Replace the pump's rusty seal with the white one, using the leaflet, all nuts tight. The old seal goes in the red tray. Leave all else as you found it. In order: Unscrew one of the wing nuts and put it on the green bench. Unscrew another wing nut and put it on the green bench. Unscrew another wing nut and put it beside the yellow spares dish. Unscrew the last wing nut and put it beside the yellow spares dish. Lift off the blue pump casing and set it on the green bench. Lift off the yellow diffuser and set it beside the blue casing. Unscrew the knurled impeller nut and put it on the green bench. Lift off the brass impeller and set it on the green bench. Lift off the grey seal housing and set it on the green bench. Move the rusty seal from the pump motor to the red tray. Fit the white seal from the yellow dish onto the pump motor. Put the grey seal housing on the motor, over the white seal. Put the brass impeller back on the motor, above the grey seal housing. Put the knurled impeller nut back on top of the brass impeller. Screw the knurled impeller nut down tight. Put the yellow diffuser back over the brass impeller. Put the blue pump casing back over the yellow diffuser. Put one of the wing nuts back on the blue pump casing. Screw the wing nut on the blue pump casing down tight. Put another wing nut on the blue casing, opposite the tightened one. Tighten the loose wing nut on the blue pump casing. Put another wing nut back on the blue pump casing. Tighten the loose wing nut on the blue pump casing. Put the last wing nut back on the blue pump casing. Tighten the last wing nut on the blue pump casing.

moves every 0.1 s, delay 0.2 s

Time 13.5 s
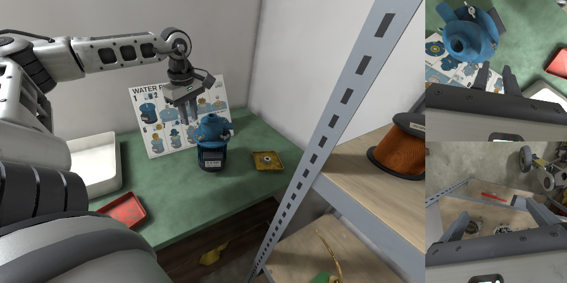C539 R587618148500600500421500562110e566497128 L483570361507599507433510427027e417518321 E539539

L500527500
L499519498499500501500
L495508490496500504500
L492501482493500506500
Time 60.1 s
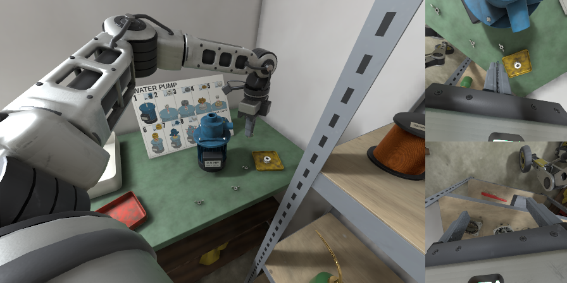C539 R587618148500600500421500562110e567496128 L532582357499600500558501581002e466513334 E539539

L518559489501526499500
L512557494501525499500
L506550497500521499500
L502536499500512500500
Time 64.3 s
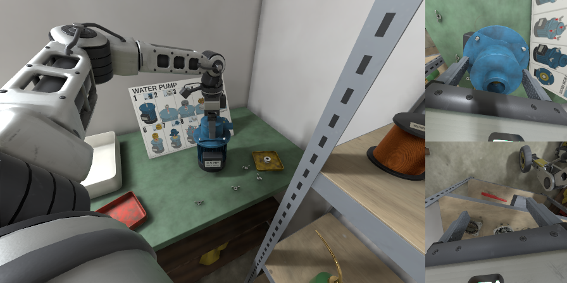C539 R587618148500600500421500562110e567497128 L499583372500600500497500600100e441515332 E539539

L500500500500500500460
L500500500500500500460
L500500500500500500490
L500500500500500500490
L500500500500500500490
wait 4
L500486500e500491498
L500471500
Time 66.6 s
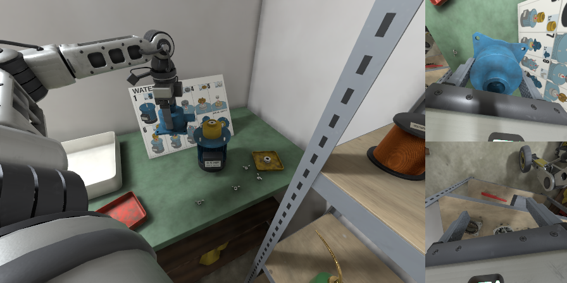C539 R587618148500600500421500562110e567497128 L465574364500600500497500600080e411523317 E539539

L494563498
Re500501500 L497559499e508507507
L499548500e511507509
L500536500e511505508
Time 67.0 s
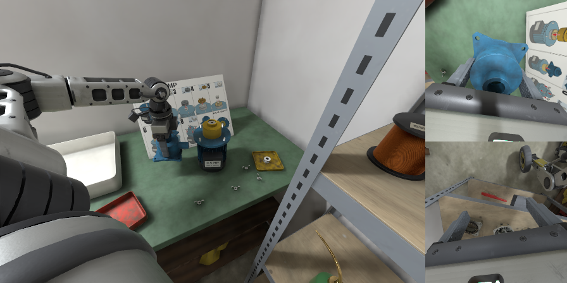C539 R587618148500600500421500562110e567497128 L459602363500600500497500600080e409528315 E539539

L501522500e508503506
L500513499e505502503
L500506500e503501502
L500502500500500500520e501501500
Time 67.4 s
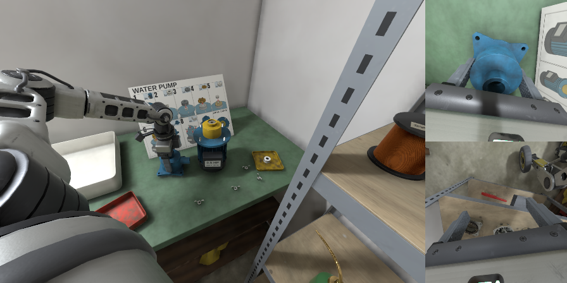C539 R587618148500600500421500562110e566496128 L459619363500600500497500600080e413530319 E539539

hold
hold
hold
hold
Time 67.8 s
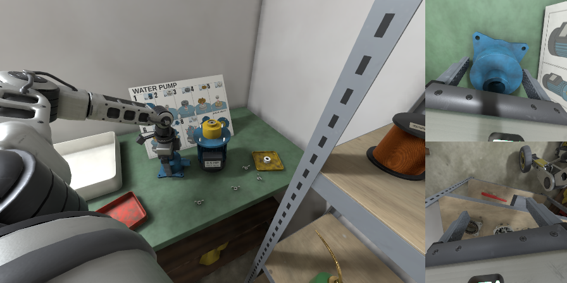C539 R587618148500600500421500562110e567497128 L459621363500600500497500600100e413531320 E539539

hold
L500482501
L500463501
L500450500
L501446500500503500500
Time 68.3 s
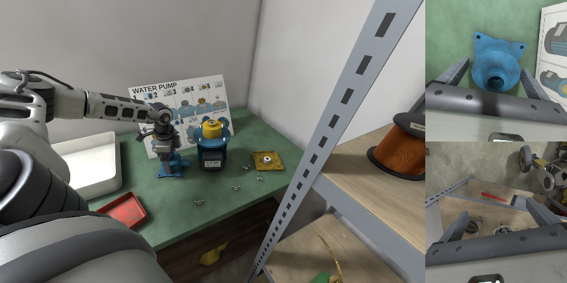C539 R587618148500600500421500562110e567497128 L459616363500600500497500600100e412530319 E539539

L508445501500518500500
L517446503499534500500
L529450506499543501500
L538455508500545501488e528481521
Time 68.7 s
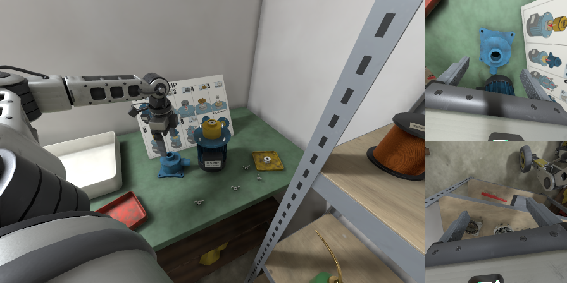C539 R587618148500600500421500562110e567497128 L461593363500600500515500599100e408529315 E539539

L545461510500545500500
L549465511500544500500
L552473510500544500500
L552481510500543500500
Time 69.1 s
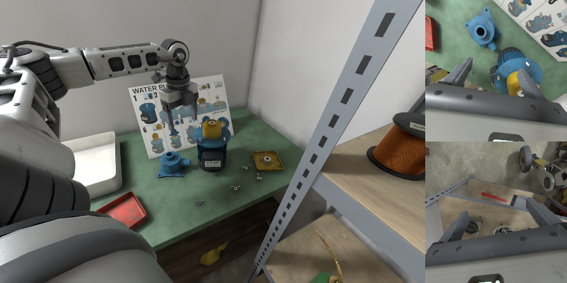C539 R587618148500600500421500562110e567497128 L478574367500600500573500568088e418522323 E539539

L541496509500535499500
L527508506500525499500
L512512503501513500500
L503510501501505500500
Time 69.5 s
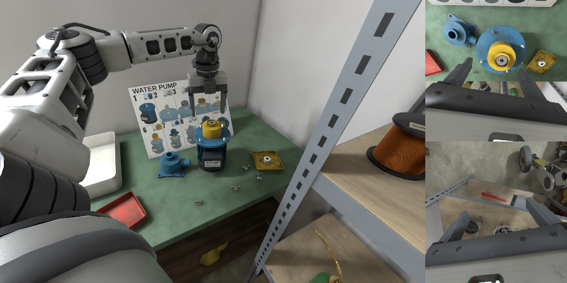C539 R587618148500600500421500562110e566497128 L497568371500600499598500518088e436516331 E539539

L500506500
hold
hold
hold
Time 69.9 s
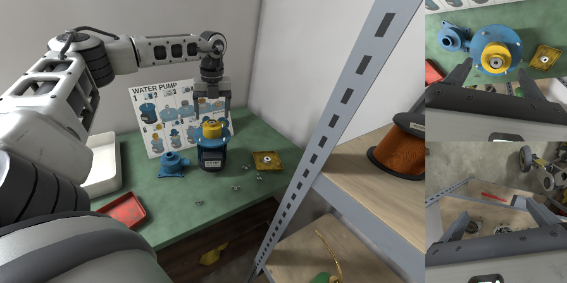C539 R587618148500600500421500562110e567497128 L500572372500600500600500510088e440517332 E539539

hold
L499500500
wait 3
L500510500
L500520500
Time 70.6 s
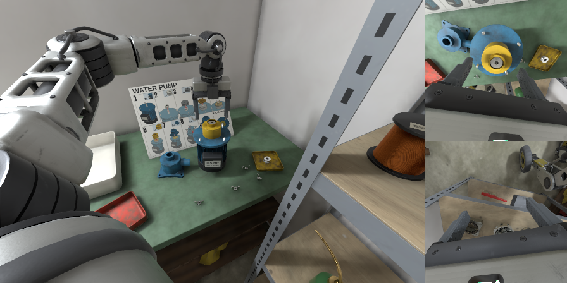C539 R587618148500600500421500562110e567497128 L499572372500600500599500510088e439518332 E539539

L500526500
L500525500
L500519500
L500512500
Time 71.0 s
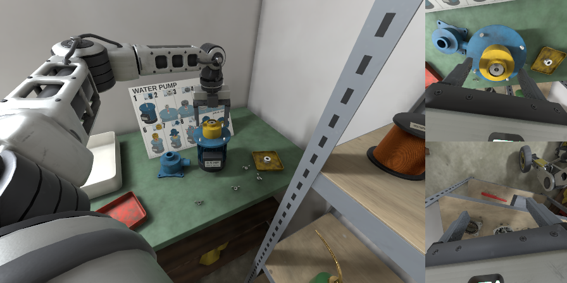C539 R587618148500600500421500562110e567497128 L499580372500600500599500510088e439520332 E539539

L500506500
hold
hold
L500500500500500500460
